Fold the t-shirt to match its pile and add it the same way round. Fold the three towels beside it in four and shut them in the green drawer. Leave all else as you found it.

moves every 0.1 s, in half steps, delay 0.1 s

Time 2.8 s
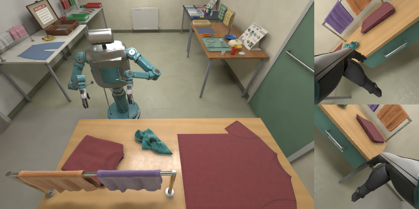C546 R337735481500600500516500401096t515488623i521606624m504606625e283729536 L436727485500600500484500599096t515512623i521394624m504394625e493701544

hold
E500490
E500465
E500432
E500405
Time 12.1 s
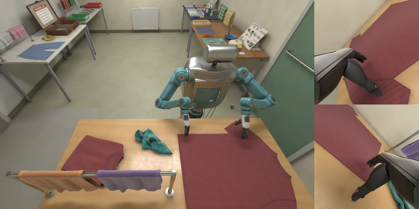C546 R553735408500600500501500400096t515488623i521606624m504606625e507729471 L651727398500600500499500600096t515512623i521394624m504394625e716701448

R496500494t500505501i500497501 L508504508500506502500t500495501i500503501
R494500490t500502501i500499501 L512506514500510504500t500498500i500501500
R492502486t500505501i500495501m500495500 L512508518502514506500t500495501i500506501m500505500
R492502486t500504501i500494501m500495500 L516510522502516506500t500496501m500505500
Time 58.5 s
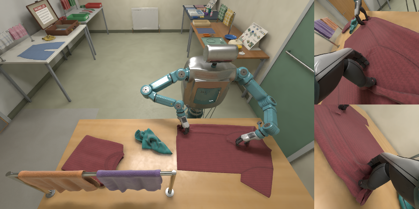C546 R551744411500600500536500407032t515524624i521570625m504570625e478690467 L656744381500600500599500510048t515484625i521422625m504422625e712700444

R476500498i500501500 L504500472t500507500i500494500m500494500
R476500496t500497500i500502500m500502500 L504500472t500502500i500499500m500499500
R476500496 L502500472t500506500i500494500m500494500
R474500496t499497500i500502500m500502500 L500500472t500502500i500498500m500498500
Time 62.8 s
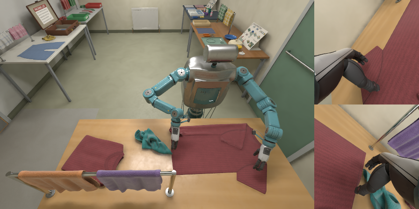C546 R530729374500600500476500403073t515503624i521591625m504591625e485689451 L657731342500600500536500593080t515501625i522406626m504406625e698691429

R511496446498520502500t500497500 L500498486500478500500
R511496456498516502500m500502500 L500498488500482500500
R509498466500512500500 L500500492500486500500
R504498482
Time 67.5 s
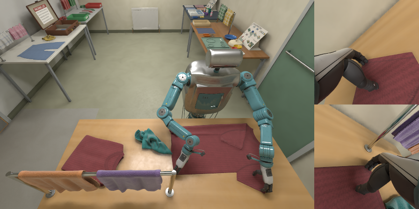C546 R537745337500600499430500428061t515509624i521584625m504587625e511700415 L656745316500600499485501599070t515495625i521411626m504410625e682694407

R502510504t501517498i500490499m500491499 L500510504t501483499i500510500m500507500
R502508502t500510499m500493500 L502510506t501486498i500510499m500509499
R502508502t500502499i500499499m500497500 L502510506t500492498m500509499
R502508502t499494501i500504501m500500501 Lt500496499i500506499m500507500
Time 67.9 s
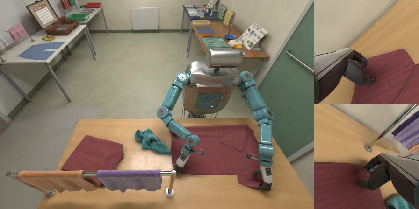C546 R538745338500600499430500428036t516525623i521573624m504578624e511700416 L656745317499600499485501599041t516477624i521423625m504420625e683695408

R502508504t499490501i500507501m500502501 L502508504t499502500i500501500m500502500
R502508504i500504501m500500501 L500508506t499506501i500498501m500499501
R502508504t499492501i500503500 L500508506t499510501i500495501m500496501
R504508504t500497501i500499500m500498501 L500508506t499508501i500497500m500498501
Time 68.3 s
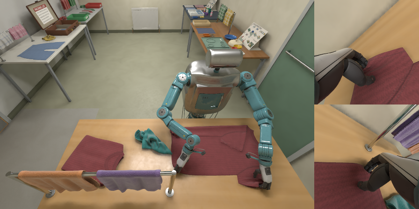C546 R538745339500600499430499428046t515517624i521578625m504579625e511700416 L655745318499600499485501599042t516480624i521424626m504423625e685696409

R504508504t500503500i500498500m500499500 L502510506t499506501
R504510504t500509499i500495500m500499500 L502510506t499502500i500501500m500502500
R504510504t501514498i500491499m500497499 L500510506t500499500i500501500m500501500
R504508504t501518496i500489498m500495499 L500510506t500494500i500504500m500502500
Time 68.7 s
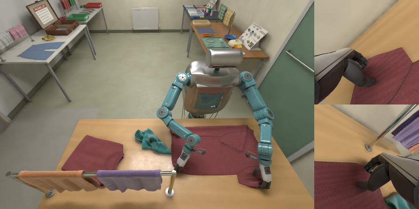C546 R539745339500600499430500428041t515521624i521575625m504578625e511701416 L655745319500600499485501599046t515483624i521422625m504422625e685696409

R504508504t501515497i499490498m500493499 L502510506t501488498i500507499m500503499
R502508504t501511498i499493499m500494500 L502510506t501482497i500511499m500506499
R504506504t500505499m500495500 L500510506t501482496i500511498m500507499
R504506504t500501500 L500508506t501487497i500510498m500507499
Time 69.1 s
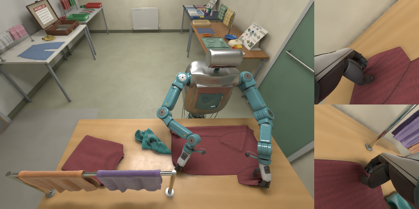C546 R540745340500600499430499428014t516538621i520564624m504570624e511701416 L655745320500600499485501599023t516467622i521431624m504427624e686697409

R504508504t499498501 L500508508t501492498i500508498m500506499
R504508504t499497502i501500501m500499501 L500508506t500495499m500505499
R504508506t499496502i501501501 L500508506t500498500i500503500m500503500
Rt500499501i500499500m500498501 L500508506t500497500i500503500m500503500
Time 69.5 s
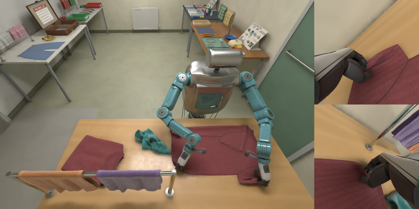C546 R540745340500600499430499428015t516536622i521564624m504568624e511701416 L655746321500600499485501599009t516460620i521439622m504434623e687697410

R504510504t500502500i500497500m500497501 L500508506
R504510504t500504499i500496499m500497500 Lt500496499i500503500m500503500
R506510506t501506498i500495499m500497500 L502510506i500503500m500503500
Rt501505499i500496499m500497500 L502510506
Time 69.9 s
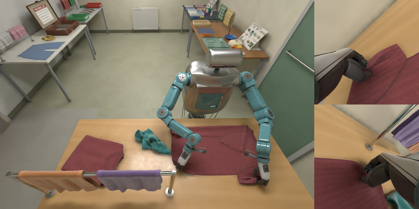C546 R541745341500600499430499428008t516539621i521560624m504565624e511701416 L655746322499600499485501599005t517458620i521440623m504436623e688698411

Rt500501500i500498500m500498500 Lt500499500m500502501
R502508502t500499501 Lt500501501i500501500m500501501
Rt500497501i500501500m500500501 Lt499503502i500500501m500500501
Rt499496502i500502501m500501502 Lt499504502i500499501
Rt499495502 Lt499505502i500498501
Rt499495502i500503501 Li500498501
Ri500502501 Lt499504501m500499501
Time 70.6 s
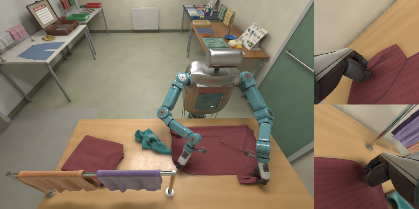C546 R541745341500600499430499428008t516539623i521560624m504563624e511701416 L655745322499600498485501599007t516461622i521441624m504438624e688698411

Rt500496501 Lt499505501i500497501
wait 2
Lt500504501
Rt500497501 Li500497501
L502512502t500500501i500499501m500500501
R502510502t500496501m500500501 L502510504t500496500i500501500m500501500
R502508502 Lt501492498i500504499m500503499
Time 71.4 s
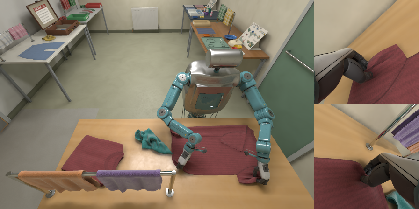C546 R541745341500600499430499428011t516537623i521561625m504564625e511701416 L655745322499600499485501599011t515464623i521440624m504437625e688698411

R502508504t500502500i500498500m500499500 L500510504t501488496i500508498m500505499
Rt501509497i500494498m500497499 L500510504t501488496i500508498m500505499
R502508504t501515495i500489496m500495498
L500508504t501490496i499508497m500503499
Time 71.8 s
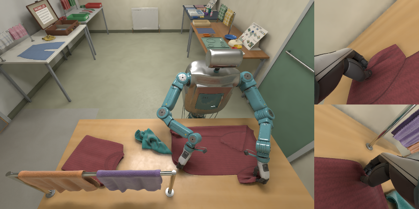C546 R541745342500600499430499428005t516540622i521558624m504562624e511702416 L655745323499600499485501599002t516458622i521442624m504442624e689698411

R502506502 Lt501489496m500503499
R504506502 L500510504i499509497
Rt501509497i499493498m500498500
R502506502 L502508504
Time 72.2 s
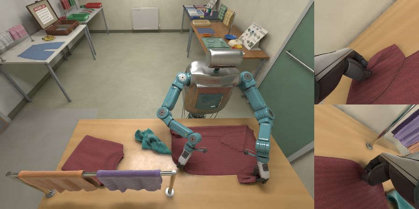C546 R542745342500600499430499428000t516543621i521557624m504559623e511702416 L655745323499600499485501599001t516458622i520442624m504443624e689698411

Ri499492498 L502510504
Rt501509496m500498499 Lm500503499
R500508502t501510496i500491497m500497499
Li500510497
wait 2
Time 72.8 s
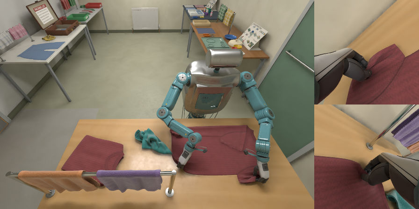C546 R542745342500600499430499428000t516543622i521557624m504558623e511702417 L655745324499600499485501599000t516458622i521442624m504443624e689698411

R502508500 Lt501488495
hold
L500510502
hold
L500508502
R502504502500498502500 L500500504500500498500
R502500502500494502500 L500490508498500498500
R502494504498492504500 L500476510494500498500
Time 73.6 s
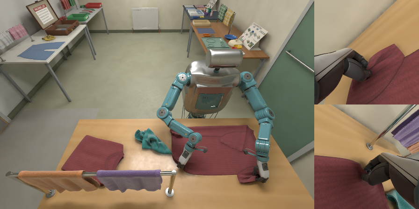C546 R542745342499600499432498427000t516543622i521557624m504558623e511702417 L655744324500600498485502599000t516458622i521442625m504444623e690699412

R502488504496490506500 L500466514492500498500
R502484506494486506500 L500464518490500498500
R500486506492482506500i499491497 L500464522488502498500
R500488508490480506500 L500462528486504498500
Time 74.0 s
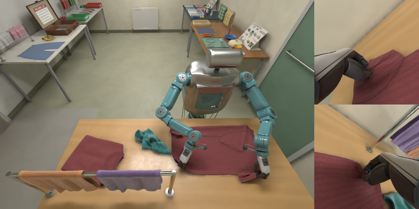C546 R542742343495600494440492421000t516543622i521557624m504557623e508701418 L655737328502599490486510598000t516458622i521442625m504444623e696699414

R500490508488476506500 L500462532486504498500
R500492510488476506500 L499464534486504498500
R498494510488476506500t501511496 L499466536486504498500
R500494510490476506500 L499472538486504498500
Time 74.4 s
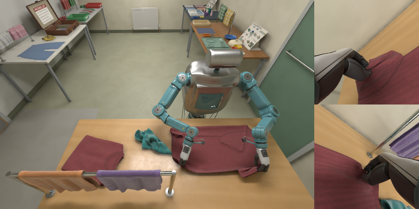C546 R542740345492598484455482412000t516543622i521557624m504557623e501701423 L655729335503598479489521597000t516458622i521442625m504444623e703699419

R500494512490476506500 L499478538484506498500e534500525
R498496512488476506500i499490497m500498500 L499490540486506500500
R498496512488476504500 L499496542488506500500
R498498512488476502500i499490496 L499498544488504500500
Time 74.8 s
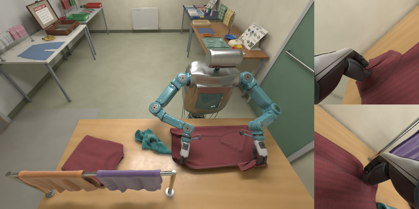C546 R542739347492596475470474408000t516544622i521557625m504557623e496700427 L654725342503595469493531595000t516458622i521442625m504444623e709700423

R498498512488476502500t501512495i499490496m500497499 L499498546488504500500
R498498512488474502500 L499500548488506498500
R498500514488474500500e468482532 L499502548488506498500
R498500514486474500500 L499502546488504500500
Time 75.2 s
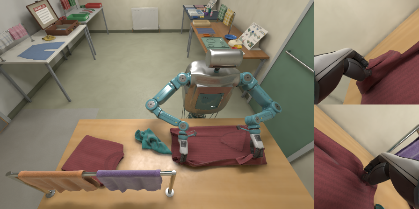C546 R542738349496594465489465407000t515544622i520556625m504556624e490698434 L654725352502592460497540592000t516458622i521442625m504444623e714702430

R498500514488474502500 L499502544488504500500
R498502514490474500500 L499504542490506500500t501489496e524498530
R496502512490474498500 L499510542492506500500
R496504512488474498500 L499518542494506500500
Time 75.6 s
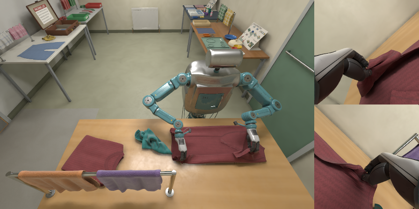C546 R541738352504590457506457410000t515544622i520556625m504556624e483695441 L654725361501588452500548588000t516457622i521442625m504444624e719703437

R496504512488474498500 L499524542494506500500i499511496m500503499
R496504512490474498500 L501528538494506500500
R496504512490474498500 L499530534492506500500
R496506512492474496500 L502532530494508500500t501488495
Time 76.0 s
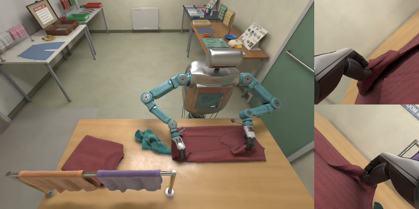C546 R541739354514586451523450417000t515544622i520556625m504556623e479692448 L654730370498585448504552585000t516457622i521442625m504444624e723704445

R496508512494474496500 L502532526496508500500
R496508510494476498500 L502530522496508502500
R496508508494478498500 L500528518496508502500
R496508506496482498500 L500524512498506500500
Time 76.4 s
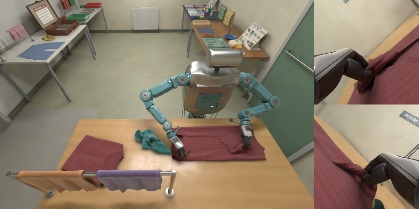C546 R541740357525583451537445425000t515544622i520556625m504556623e477691452 L654737375495583445508555583000t516457622i520441625m504444624e726705452

R496506506498488498500 L500518506498504500500
L500510504
R500500500500498500500
hold
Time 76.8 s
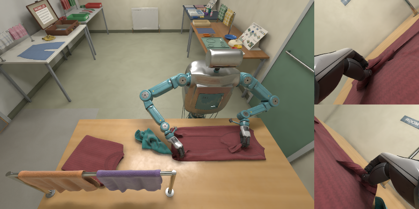C546 R540741358529582452542443429000t515544622i520556625m504556623e477692454 L654740376493583444510556582000t516457622i520441625m504444624e726706454

hold
hold
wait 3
R498502512498498500500 L502502510e504496500
R496504522498496500500t502511496 L502504520498500500500e506494506
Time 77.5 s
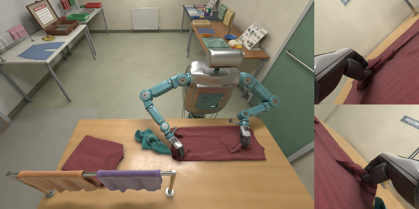C546 R540741358529582451542443429000t515544622i520556625m504556623e477692454 L654740377493583444510556582000t516457622i520441625m504444624e726706454

R496504522500496500500i500491497m501499500 L502504522
R498502516500496500500t502509497 L500504518t501489496i500511496
Rt501505498i500494498m501500500 L500504510t500493498i500508497m500501500
Rt500496501i500499500m500502501 L500500502502500500500t500503501i500502499m500497501
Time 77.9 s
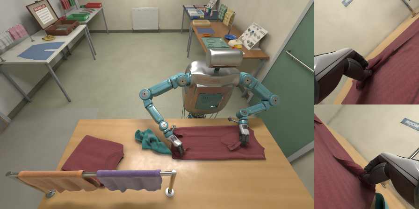C546 R539742362531582452544443431000t515544623i521557625m504556624e476692458 L654741381493582443510557582000t516457622i521441625m504444624e727705456

R500498500502500502500t500488502i500506500m500507501 L500498500t499512502i500496500m500493501
Rt500490502i500503500m499503501 L500496500502500500500t499510502i500498501m500496501
R500496500502500502500t500487501i500509500m500507501 L500496500t499514501i500491501m500492501
Rt500496500i500503500m500501500 L500496498504500500500t500505500i500497500m500498500
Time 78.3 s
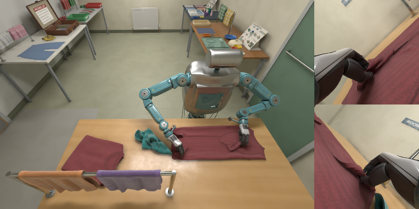C546 R539742362530583453545444430012t515534624i521560625m504561625e476691457 L654740381493583445510556582013t515467624i521439626m504438625e728705456

R502496500504498502500t500493500i500507500m500507500 L500496498506504498500t500507500i500493500m500493500
R502494500506494504500t500494500i500506500m500506500 L500496498506510498500t500501500i500499500m500499500
R504490496508492506500 L502492496508516496500t500506500i500494500m500494500
R502488496510492506500t500497500 L500488494510520496500t500501500i501500500m500499500
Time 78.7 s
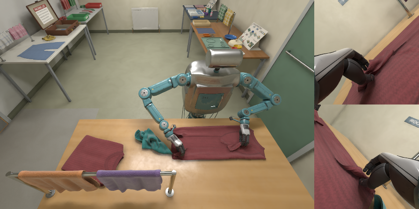C546 R540740362529586457549448430028t515525624i521569625m504568625e475685453 L654739381491586449517551584026t515474624i521433626m504433625e730701455

R504486496510492506500 L498484490512522496500t500506500i500494500m500494500
R504486496510492508500 L498482488512520494500t500506500i500494500m500494500
R504484496510490508500 L498480488512520494500t500504500i500496500m500496500
R504482494510490508500 L498480486512524496500t500505500i500495500m500495500
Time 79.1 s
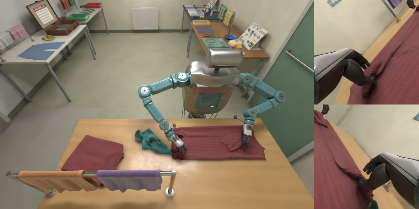C546 R541738361527589464555455429030t515525624i521570625m504569625e475676447 L654736379488590458530544585037t515479624i521427626m504427625e732695453

R504480492512490508500 L498478482512524496500i500497500m500497500
R502480490512490510500 L496478482514524494500t500505500i500495500m500495500
R498482492510492510500 L496482484512522496500m500497500
R498490496 L498490492
